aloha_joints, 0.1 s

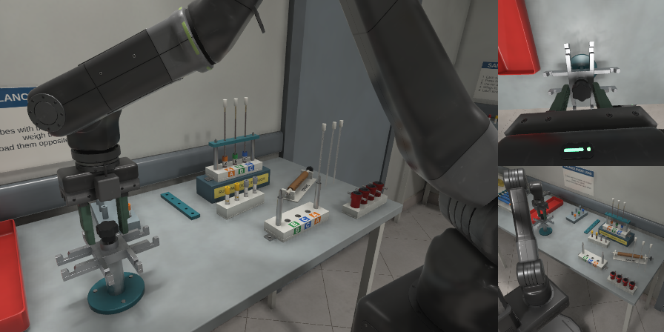R joints -57 49 68 1 63 -134, 438 463 139, 0 2 -100, 18 -98 -2, 44. Torso joints 456. Camera -81 495 443, 80 -49 -36, -51 -86 3
[-0.991, 0.847, 1.182, 0.012, 1.098, -2.337, 0.40, 0.456]

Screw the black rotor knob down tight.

[-0.991, 0.847, 1.181, 0.012, 1.098, -2.336, 0.21, 0.456]
